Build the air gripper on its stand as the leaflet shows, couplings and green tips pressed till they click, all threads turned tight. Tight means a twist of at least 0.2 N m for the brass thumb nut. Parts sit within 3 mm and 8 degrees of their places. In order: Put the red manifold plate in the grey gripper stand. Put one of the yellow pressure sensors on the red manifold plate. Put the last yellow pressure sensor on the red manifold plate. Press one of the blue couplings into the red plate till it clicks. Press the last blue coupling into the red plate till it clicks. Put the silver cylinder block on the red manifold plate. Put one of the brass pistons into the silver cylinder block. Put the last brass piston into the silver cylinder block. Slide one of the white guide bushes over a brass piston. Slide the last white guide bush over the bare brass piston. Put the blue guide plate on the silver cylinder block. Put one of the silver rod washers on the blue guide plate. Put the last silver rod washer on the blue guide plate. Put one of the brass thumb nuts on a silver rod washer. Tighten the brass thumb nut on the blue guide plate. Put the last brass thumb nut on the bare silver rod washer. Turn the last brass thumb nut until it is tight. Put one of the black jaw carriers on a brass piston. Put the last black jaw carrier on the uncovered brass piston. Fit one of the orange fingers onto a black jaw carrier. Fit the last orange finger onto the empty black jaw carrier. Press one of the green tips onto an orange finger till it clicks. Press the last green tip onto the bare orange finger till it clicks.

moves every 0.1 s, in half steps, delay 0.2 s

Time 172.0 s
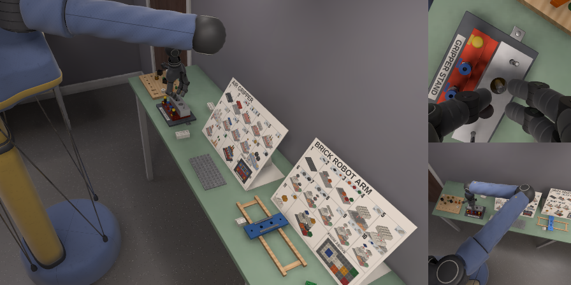C540 R457720611503599515563487577016t500479676i515518678m485517678e491598504

R448476604
R442482612497500500500e485498626
R442486610
R439488613498500499500
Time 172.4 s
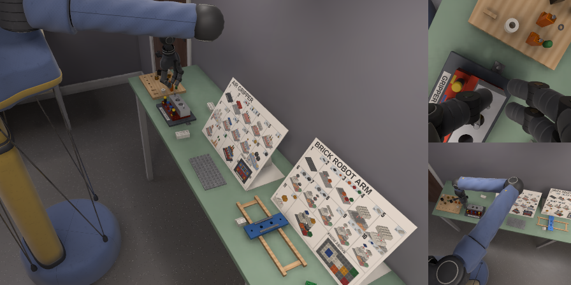C540 R448716632502599512563489577015t500480676i515518678m485518678e489597530

R441494611497500498500e463508628
R439498613498500499500e456504628
R439502613498500499500
R443510608498500499500
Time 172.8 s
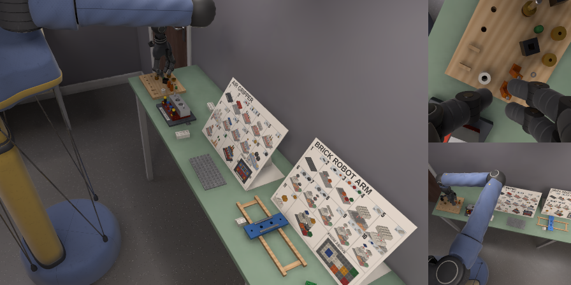C540 R435715657503599510563490577015t500480676i515518678m485518678e481597558

R447520600e445524599
R460528573500500500500e455522574
R474530546500500500500
R490518520
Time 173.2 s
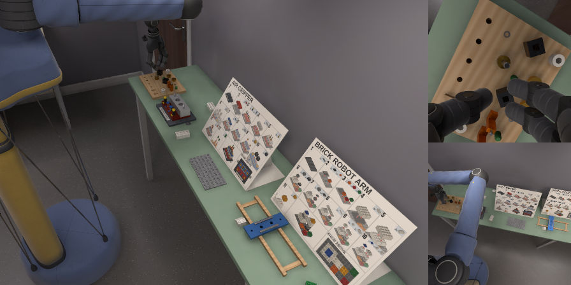C540 R424720678503600508563492577015t500480676i515518678m485518678e470601580

hold
hold
R497498498
hold
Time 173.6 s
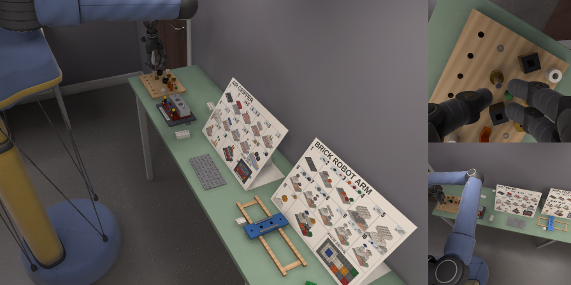C540 R423722680503600508563492577015t500480676i515518678m485518678e468603583

hold
hold
R497500500
hold
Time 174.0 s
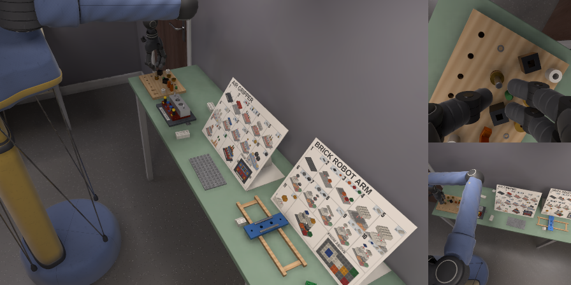C540 R423722680503600508563492577015t500480676i515518678m485518678e468603583

hold
hold
R498504499
R497512498
R496514499
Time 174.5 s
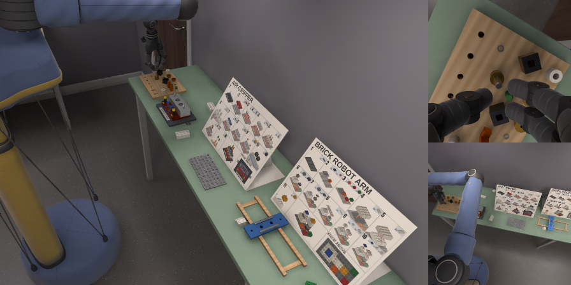C540 R423723680503600508563492577015t500480676i515518678m485518678e468603583

R497512500
R499518502
R497524500
R497516500
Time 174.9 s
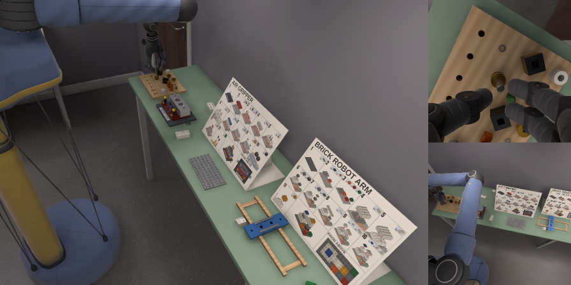C540 R423727680503600508563492577015t500480676i515518678m485518678e467606583

R497504500
hold
hold
Rt500505500i500496500m500496500
hold
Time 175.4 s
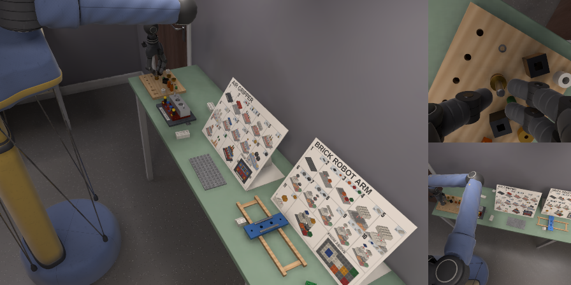C540 R423730680503600508563492577015t500480676i515518678m485518678e467608583

Ri500496500m500496500
Rt500505500i500496500m500496500
Rt500504500i500496500m500496500
Rt500504500i500495500m500496500
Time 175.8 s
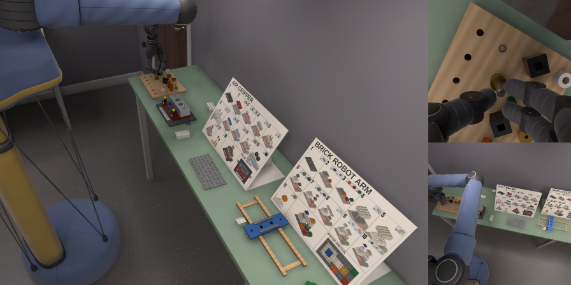C540 R423730680503600508563492577006t500486676i515514678m485513678e467608583

Rt500499500i500501500m500495500
Rt500501499i500499499m500499500
Rt500504498i500497498m500499499
Rt500507497i500494498m500498498
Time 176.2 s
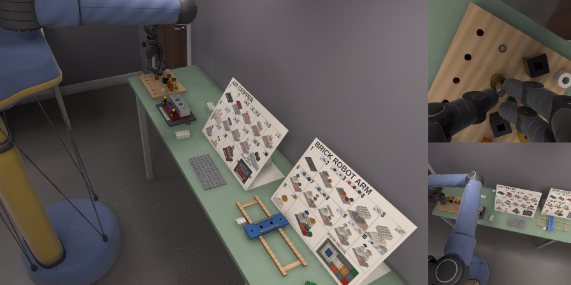C540 R423730680503600508563492577002t500487677i515514678m485509678e467608583

Rt500508497i500493498m500496498
Rm500497499
R497486498i500492498
R498468496i500492497
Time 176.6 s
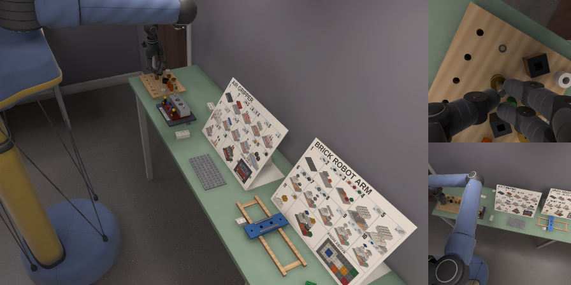C540 R423730680503600508563492577000t500490676i515513678m485506676e467608583

R509454479e519470479
R522446449e536464452
R535446423e547466427
R546452406e553472407
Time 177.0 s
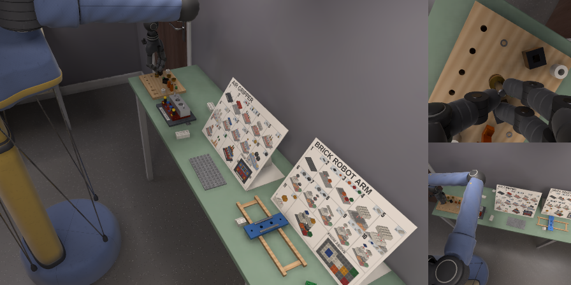C540 R426721675503600509563491577000t500490676i515513678m485506676e471602577

R550460397e549476401
R550466397e546478396
R549474396e540482394
R550476394e537480389
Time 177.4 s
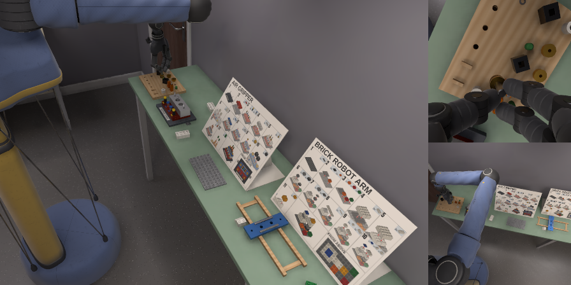C540 R437712653503600509563491577000t500490676i515513678m485506676e483596555

R550478394e531484387
R551484393e525486385
R551490393
R551494393
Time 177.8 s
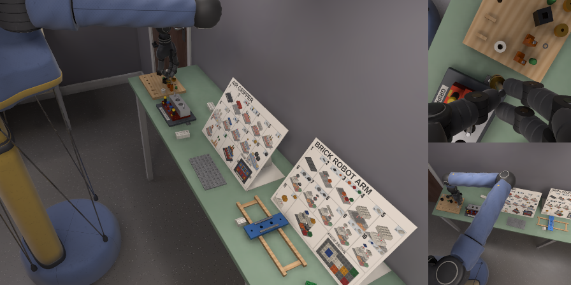C540 R448709630503600509563491577000t500490676i515513678m485506676e490591530

R550504394
R548514400e501504389
R536526422e497508416
R521536453e496516453
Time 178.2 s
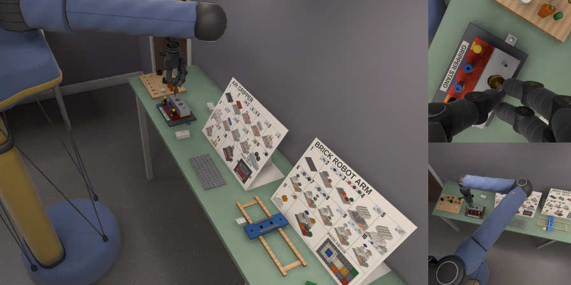C540 R460710606503600509563491577000t500490676i515513678m485506676e492591503

R510532477498500499500
hold
hold
hold
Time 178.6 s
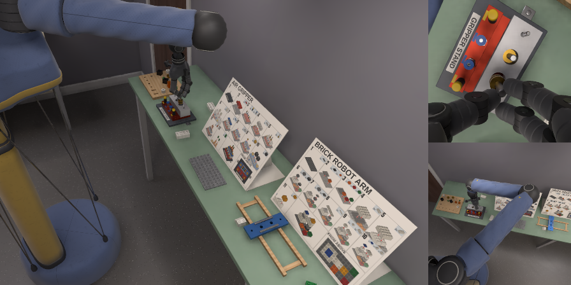C540 R464716600503600508563492577000t500490676i515513678m485506676e491594497

hold
Rt500505499i500491497
R497498500
R497502500504500501500
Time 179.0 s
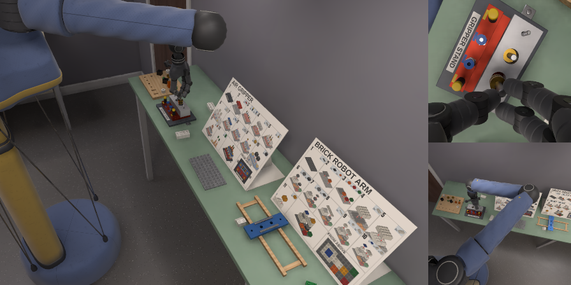C540 R463716599503600508563492577000t500490676i515513678m485506676e491594497

R497504500509500502500
R498502499
hold
R497500500
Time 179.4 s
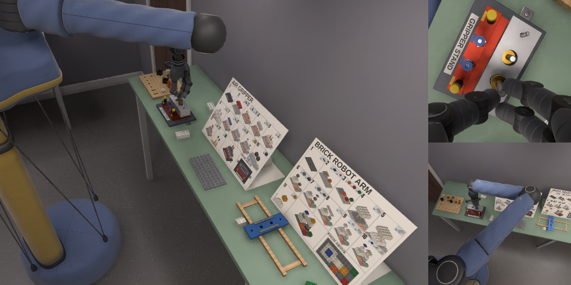C540 R464717600502599512563490577000t500489677i515513679m485506676e491595493

R496504502
R497520500
R498536499
R497540498
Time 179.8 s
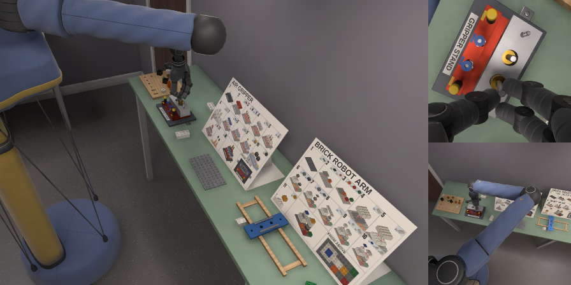C540 R464719600502599512563490577000t500490677i515513678m485506676e491596493

R496534499
R496522499t500507497i500494498
hold
R496518499498500499500
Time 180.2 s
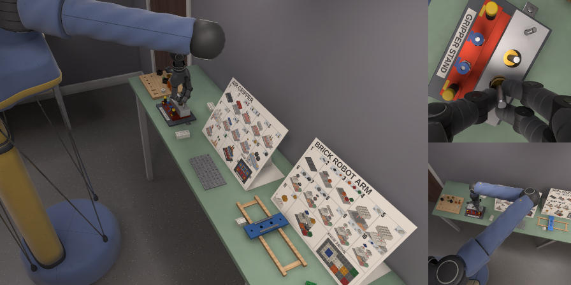C540 R464724600502599513563489577000t500489677i515511676m485506676e490599493

R496518499
hold
R496516499
R498510496
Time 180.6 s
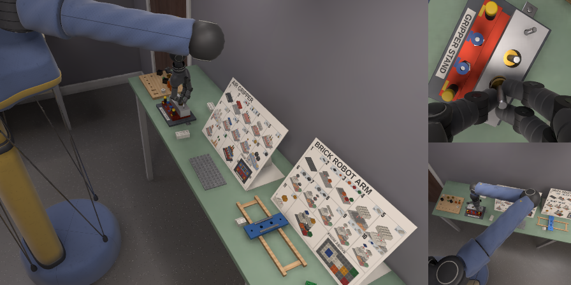C540 R464724600502599514563488576000t500489677i515512676m485506676e490600492

R501504493e500496503
R502504494
hold
Rt500506497i500492498
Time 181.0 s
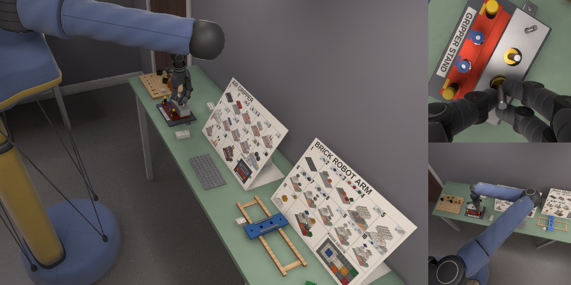C540 R464725599502599513563488577000t500490676i515513678m485506676e490599492

hold
R496494499
hold
hold
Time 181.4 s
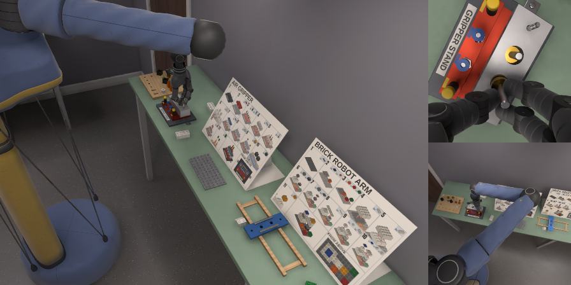C540 R464725599502599513563489577000t500490676i515513678m485506676e490599492

R498494499i500491497
hold
hold
hold
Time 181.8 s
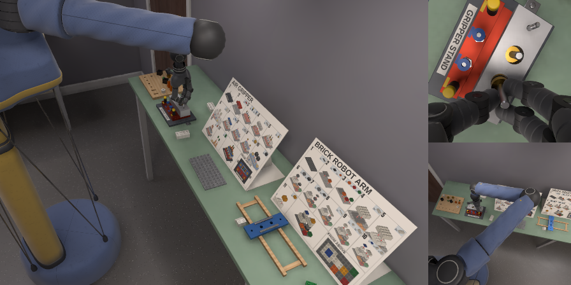C540 R465724599503599512563489577000t500490676i515513678m485506676e490598492

R498498499
R498500499
R498500499
R498502499
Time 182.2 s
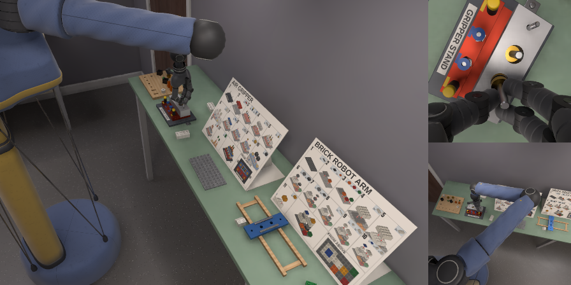C540 R465725599503599512563489577000t500490676i515513678m485506676e490599492

R498504499t500505498i500491496
R497506498
R497506498
hold
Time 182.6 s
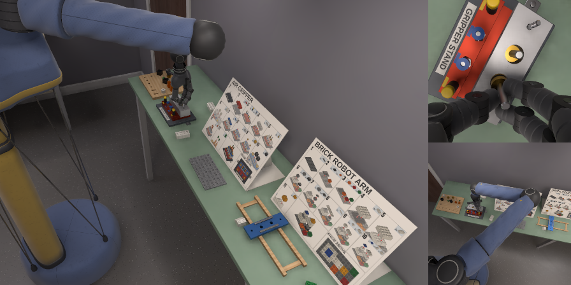C540 R465726599502599513563489577000t500490676i515513678m485506676e490599492

hold
R497494498
R497488498
hold
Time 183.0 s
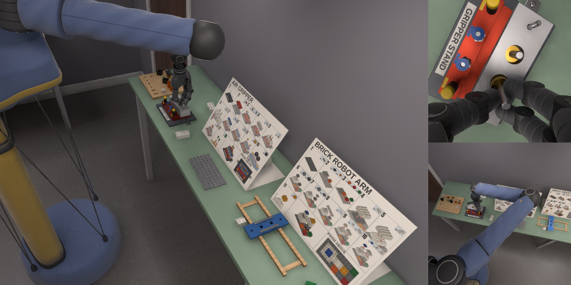C540 R465725598502599513563489577000t500490676i515513678m485506676e490599492

Rt500504498i500489496
R497494500
hold
hold
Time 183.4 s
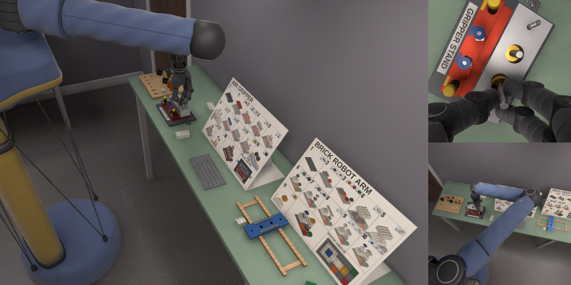C540 R465725598503599512563489577000t500489676i515512678m485506676e490599492

hold
hold
R498498503
hold
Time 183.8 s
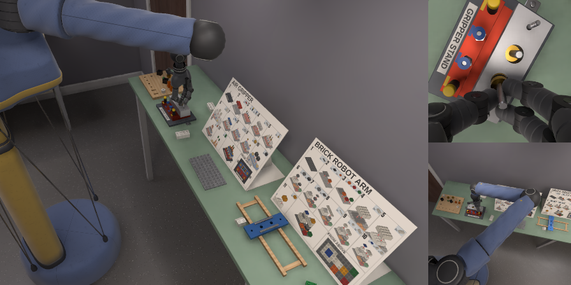C540 R465725598503599512563489577000t500489677i515512678m485506676e490599492

hold
hold
R498498499500500497500
R500498497501500496500
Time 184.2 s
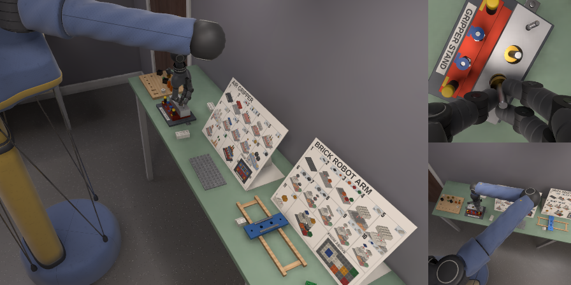C540 R465725599503599512563489577000t500489676i515512678m485506676e490599492

R500500497
R498500499
R498504499
R498508499
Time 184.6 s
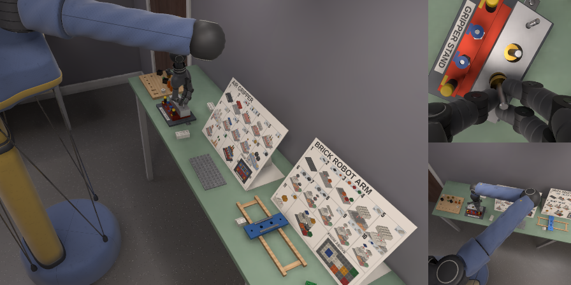C540 R465725598504599513563487577000t500489676i515512678m485506676e490599492

hold
hold
R497504498
hold
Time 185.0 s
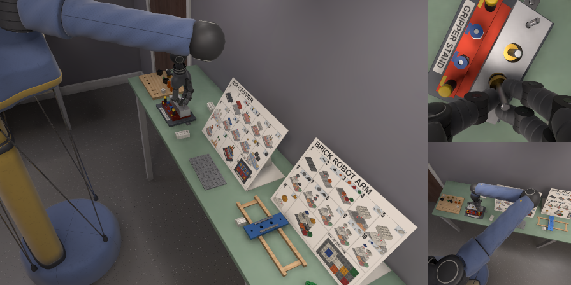C540 R465726599504599513563487577000t500489676i515512678m485506676e490600492

R497500498
R498494499
R497488500
R497488500
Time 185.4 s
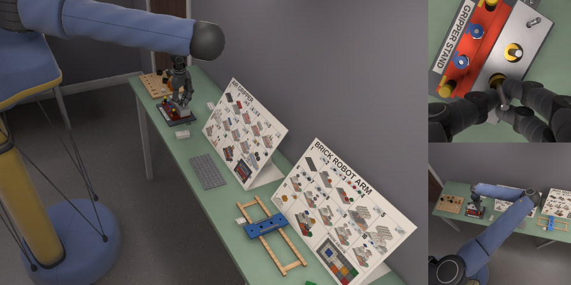C540 R465726599504599513563487577000t500489676i515512678m485506676e490600492

R498490499
hold
hold
hold
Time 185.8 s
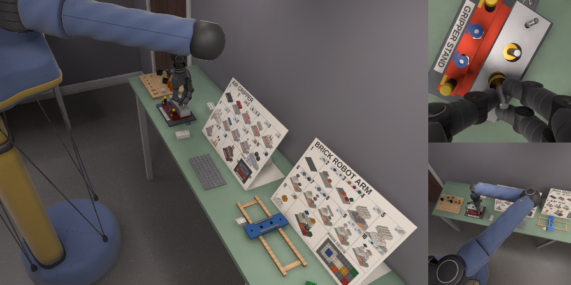C540 R466725598504599513563487577000t500489676i515512678m485506676e490599492

R498498499503500500500
hold
hold
R497502500
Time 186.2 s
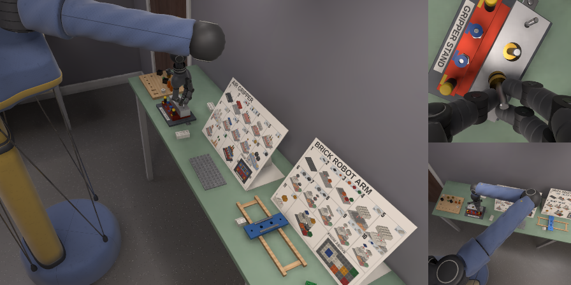C540 R466725598504599514563486577000t500489676i515512678m485506676e490599490

R497508500
R497508500
hold
hold
